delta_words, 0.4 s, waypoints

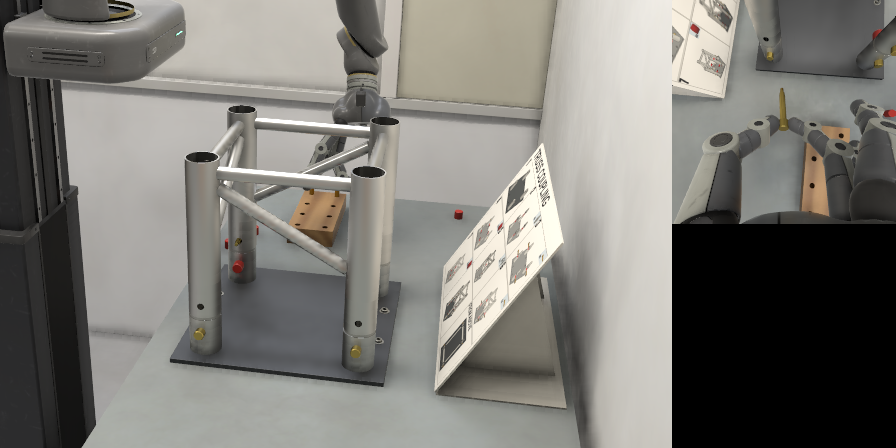R 72 634 1628, 2 85 -52, -99 7 9, 9, tips 0 -18 175, 30 95 176, 0 15 177, -30 107 171. Base. Camera 775, 2 41 91, 100 -4 0

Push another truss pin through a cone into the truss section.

R right 36 down 6 near 47 tipnear 23 cw 9 tipright 6 close 9t500518492i500500500m500471486r500500500 B500500500
